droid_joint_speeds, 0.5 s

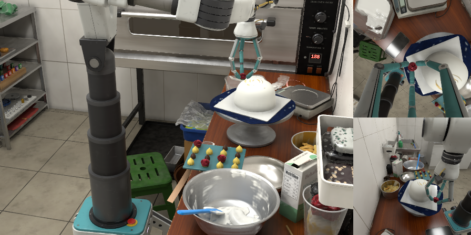R joints 80 8 -90 77 -100 86 -32, 500 114 994, 0 -1 -100, 19 -98 1, 22, tips 0 -16 199, 15 9 199, -16 9 200. Torso joints 496. Base. Camera 475 -1476 1628, -12 88 -46, 99 13 -1

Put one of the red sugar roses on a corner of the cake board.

[-0.07, -0.03, -0.04, -0.07, -0.05, -0.07, -0.03, 0.96, 0.000, 0.000, 0.000, 0.000, 0.000, 0.000, 0.000, 0.000, 0.000, 0.000, 0.000, 0.000, 0.000]
